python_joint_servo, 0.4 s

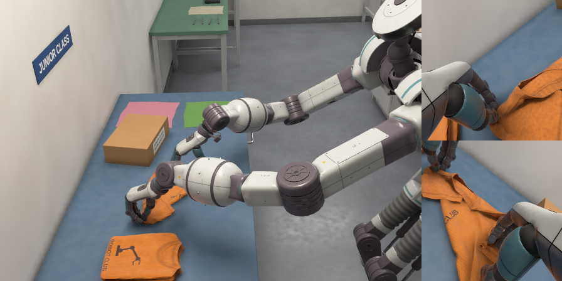R joints 69 27 -43 93 26 -78 37, 837 -113 849, 0 0 -100, 100 6 0, 45, tips 21 25 153, 30 90 155, 6 90 155. L joints 99 28 -87 62 54 -43 40, 993 147 831, 8 -1 -100, -99 15 -8, 0, tips 23 -52 153, 31 -70 154, 6 -61 154. Torso joints 454. Base. Camera 687 1425 1892, 3 -86 -51, -100 -2 -4
right.servo_j([1.208, 0.474, -0.756, 1.628, 0.458, -1.366, 0.648])
right.gripper.move(0.045)
right.move_thumb(0.021, 0.025, 0.153)
right.move_index(0.030, 0.090, 0.155)
right.move_middle(0.006, 0.090, 0.155)
left.servo_j([1.732, 0.491, -1.517, 1.088, 0.937, -0.758, 0.690])
left.gripper.move(0.000)
left.move_thumb(0.023, -0.052, 0.153)
left.move_index(0.031, -0.070, 0.154)
left.move_middle(0.006, -0.061, 0.154)
torso.move(0.454)
base.move(0.000, 0.000, 0.000)

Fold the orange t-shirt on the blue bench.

right.servo_j([1.187, 0.467, -0.759, 1.610, 0.435, -1.342, 0.662])
right.gripper.move(0.044)
right.move_thumb(0.022, 0.026, 0.153)
right.move_middle(0.006, 0.091, 0.155)
left.servo_j([1.732, 0.490, -1.517, 1.087, 0.937, -0.757, 0.689])
left.move_thumb(0.024, -0.077, 0.142)
left.move_index(0.029, -0.055, 0.148)
left.move_middle(0.007, -0.053, 0.150)
